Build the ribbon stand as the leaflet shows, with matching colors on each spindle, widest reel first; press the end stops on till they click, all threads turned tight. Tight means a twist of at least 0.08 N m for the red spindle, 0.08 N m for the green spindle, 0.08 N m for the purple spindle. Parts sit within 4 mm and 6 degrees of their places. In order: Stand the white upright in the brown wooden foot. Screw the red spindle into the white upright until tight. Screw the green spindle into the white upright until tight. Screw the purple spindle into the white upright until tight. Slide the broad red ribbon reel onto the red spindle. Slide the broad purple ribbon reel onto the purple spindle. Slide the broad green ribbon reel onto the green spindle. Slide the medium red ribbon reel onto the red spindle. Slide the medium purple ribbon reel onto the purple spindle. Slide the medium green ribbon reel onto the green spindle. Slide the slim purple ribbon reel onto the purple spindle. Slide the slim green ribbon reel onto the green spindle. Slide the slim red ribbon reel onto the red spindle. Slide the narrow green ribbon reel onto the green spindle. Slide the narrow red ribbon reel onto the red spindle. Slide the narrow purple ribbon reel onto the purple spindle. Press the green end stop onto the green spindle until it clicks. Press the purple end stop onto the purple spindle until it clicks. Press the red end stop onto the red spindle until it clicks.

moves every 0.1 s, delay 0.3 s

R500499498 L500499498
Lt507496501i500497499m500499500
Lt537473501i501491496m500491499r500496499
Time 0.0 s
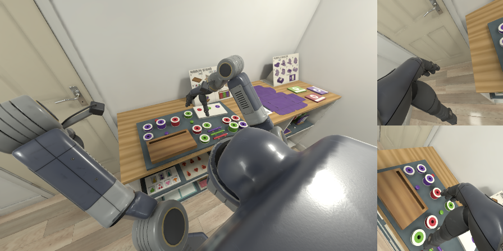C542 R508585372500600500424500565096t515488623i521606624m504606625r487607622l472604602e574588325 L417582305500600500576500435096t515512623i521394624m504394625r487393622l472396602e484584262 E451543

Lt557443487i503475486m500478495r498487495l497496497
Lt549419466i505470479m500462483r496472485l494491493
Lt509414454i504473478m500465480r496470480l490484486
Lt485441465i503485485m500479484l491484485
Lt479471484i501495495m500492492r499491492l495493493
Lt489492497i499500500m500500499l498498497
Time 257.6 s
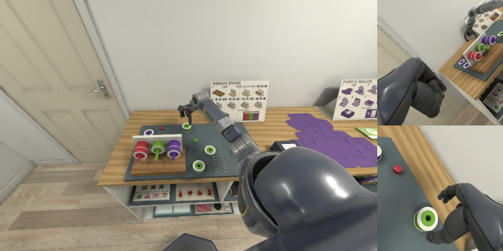C542 R494632409500600500446500584075t515502624i524592626m506592625r490540566l478539560e555601328 L372570266516591539466542416000t521456580i518453624m506456574r490460566l478461560e385595194 E467542

R501516499t500506500m500495500
R500508499i500497500m500495500
R500502499i500497500m500495500
Rt500503500i500497500m500495500
R501500499t500504500i500497500m500495500
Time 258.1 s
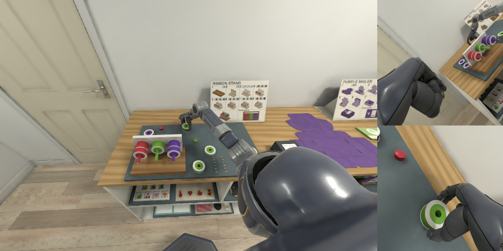C542 R495646410500600500446500584065t515508625i524589626m506587625r490540566l478539560e553606325 L372570266516591539466542416000t521456580i518453624m506456574r490460566l478461560e385595194 E467542

Rt500499500i500497500m500501500
Rt500499500i500497500m500501500
Ri500496500
hold
Rt500507500i500498500m500496499r500500499l500500499
Rt501516499i499495500m500493499r500500497l501500497
Rt501522497i499492499m500490498
R500499499i499491499r500500497l501501497
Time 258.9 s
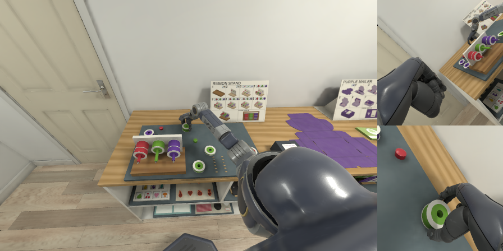C542 R495647409500600500446500584060t515509624i524583626m506583625r490540566l478539560e553607324 L372570266516591539466542416000t521456580i518453624m506456574r490460566l478461560e385595194 E467542

Rt501521497i499488499m500488498r500500497l501500497
Rr500500497l501500498
Rr500500497l500500498
Ri499489499r500500497l500500498
R499493499501500500500
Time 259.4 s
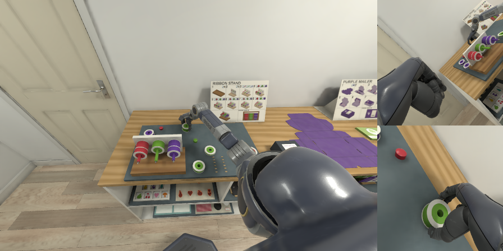C542 R495647409500600500446500584056t515511624i524583626m506582625r490540561l480539555e553607324 L372570266516591539466542416000t521456580i518453624m506456574r490460566l478461560e385595194 E467542

R496481499502501501500r500501498l500501498
R491468497505503503500e504496502
R485459494509504504500e504498501
R481454489512505504500r499501499l500501499e502501498
R478453483514505504500
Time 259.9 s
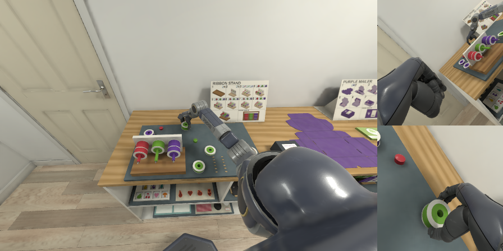C542 R492639409498600504447496585056t515511624i524582626m506582625r491541557l479540552e554606325 L372570266516591539466542416000t521456580i518453624m506456574r490460566l478461560e385595194 E467542

R477455476515504503500
R477459469516504502500t500521497r500501499l500501499
R478464462517503501500
R480469457518502499500e494512491
R481475453518501498500e494513490
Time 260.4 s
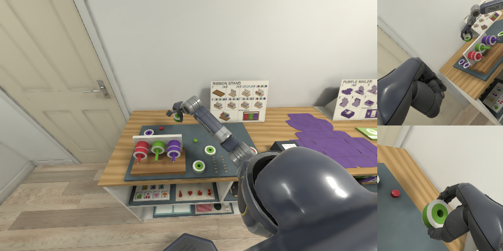C542 R481617401493596528455472585056t515511624i524582626m506582625r490542557l478541551e555608323 L372570266516591539466542416000t521456580i518453624m506456574r490460566l478461560e385596194 E467542

R482481449518499498500e492515486
R484487446518499497500e492517482
R486492445518499496500e492518480
R488497444518498496500e495519476
R489502444519497496500e498519472
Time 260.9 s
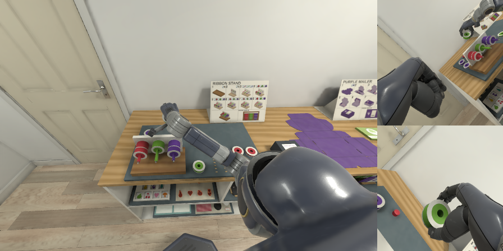C542 R471601377494580559456445571056t515511624i524582626m506582625r490542556l478542551e551616317 L372570266516591539466542416000t521456580i518453624m506456574r490460566l478461560e385595194 E467542

R491506444519497496500e503517471
R492510444518497496500e506511477
R493515446518498497500e507503490
R494520449519498497500e505498502
R495526452519497497500e500497507
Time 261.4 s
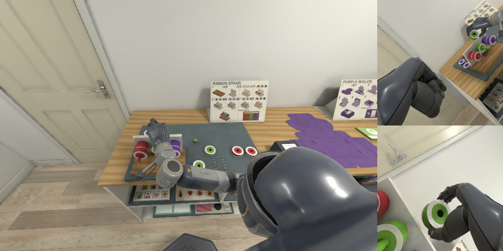C542 R464600347495555584450426545056t515511624i524582626m506582625r490542556l478542551e550626303 L372570267516591539466542416000t521456580i518453624m506456574r490460566l478461560e385595194 E467542

R497531456519498498500
R499535463518500499500
R500538472517501500500
R501537482515501501500
R502531492512502501500
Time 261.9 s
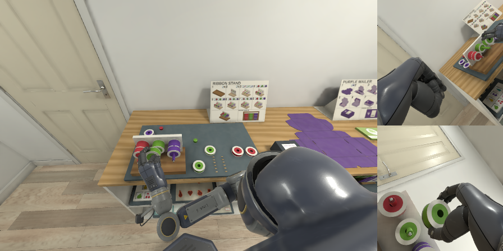C542 R462611321492522597448416514056t515511624i524582626m506582625r490542556l478542551e551626302 L372570267516591539466542416000t521456580i518453624m506456574r490460566l478461560e385595194 E467542

R502521501507502501500
R501510511
R501503512
hold
R501499501
